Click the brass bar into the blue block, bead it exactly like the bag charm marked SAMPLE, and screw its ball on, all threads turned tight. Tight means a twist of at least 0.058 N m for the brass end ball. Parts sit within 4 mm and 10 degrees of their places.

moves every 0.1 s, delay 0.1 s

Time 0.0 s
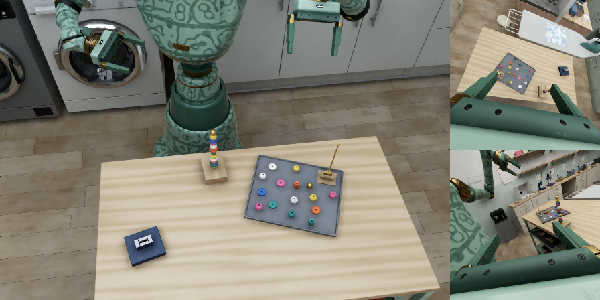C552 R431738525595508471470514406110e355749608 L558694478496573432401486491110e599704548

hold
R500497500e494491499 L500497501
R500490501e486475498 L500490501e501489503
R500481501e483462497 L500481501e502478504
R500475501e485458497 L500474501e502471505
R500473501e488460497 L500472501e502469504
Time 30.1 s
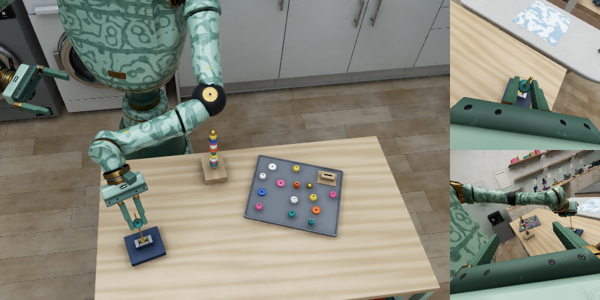C552 R388721467597508476475514404110e299719543 L445765390533572439412501453024e491712456

L500538500
L500536501
L500528500
L500520501
L500509501
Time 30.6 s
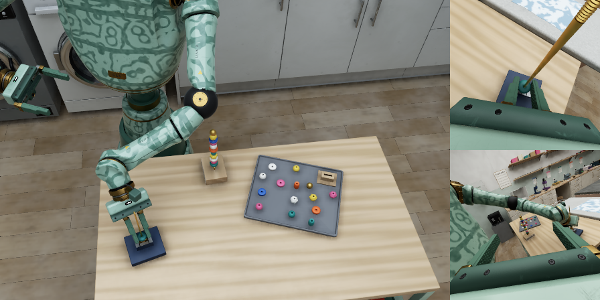C552 R388721467597508475475514404110e299719543 L445783390533572439412500453024e485718459

hold
L500500500
L500500500
hold
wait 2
L500499501500500500516
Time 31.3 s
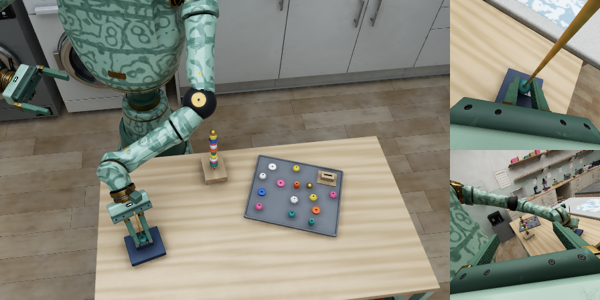C552 R388721467597508476475514404110e299719543 L445785390533572439412500453024e484719460

hold
hold
L500500500
L498497504
L494491511
L494483518
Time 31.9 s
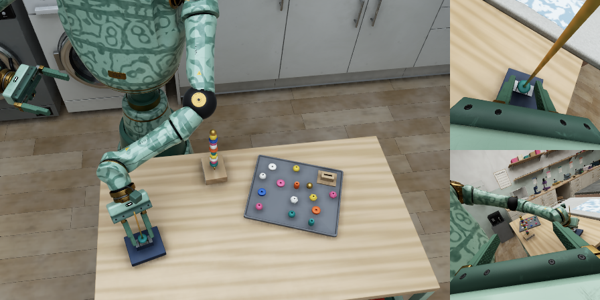C552 R388721467597508476475514404110e299719543 L445785390533572439412500453040e484719460

L499475523500501499500
L513471518
L532470504500502500500e540487499
L546472495500503500500e548481500
L552474493e551479504
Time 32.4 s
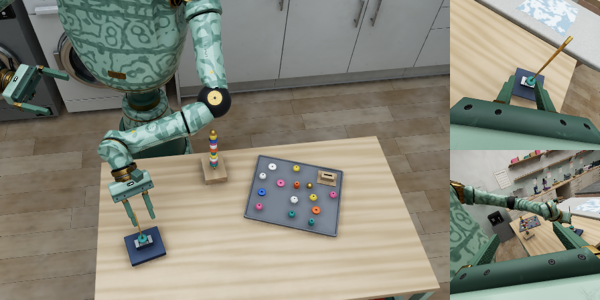C552 R388721467597508476475514404110e299719543 L449772398531572438411500455040e497717460

L554477497500502500500
L554481501500503500500
L555486505500503500497
L556492509500503499500
L556497512500503499500
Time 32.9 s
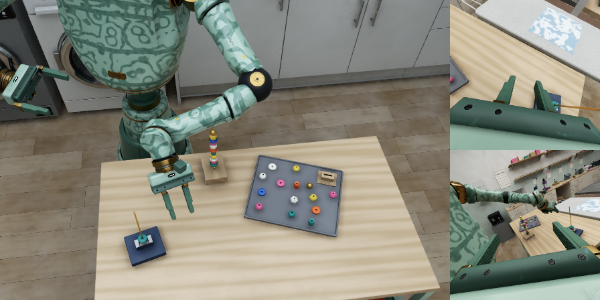C552 R388721467597508476475514404110e299719543 L477761398528572436408500460037e524707467

L555500514500504500500
L554504516500504500500
L552509518500503500500
L549516521500503500500
L544523523500503500500
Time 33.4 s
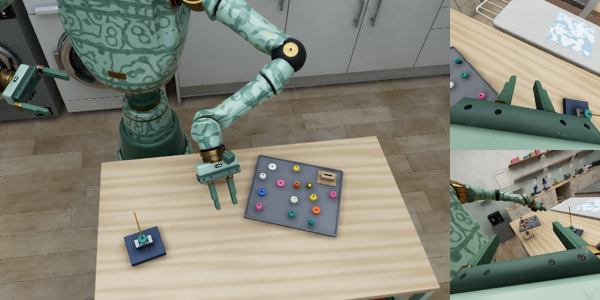C552 R388721467597508476475514404110e299719543 L505762406524572435406500466037e545696483

L538530525
L532537526500502500500
L525538524
L517535521500501500500
L511528516
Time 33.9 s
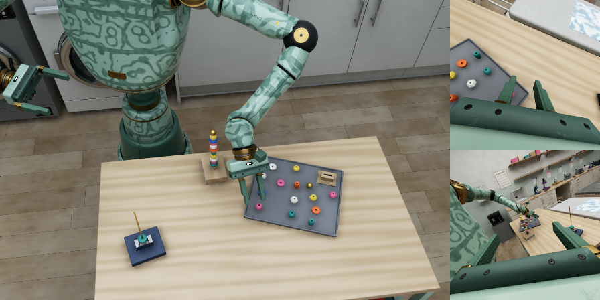C552 R388721467597508476475514404110e299719543 L524779419521572434405500470037e551692494

L507519511
L504510506
hold
hold
hold
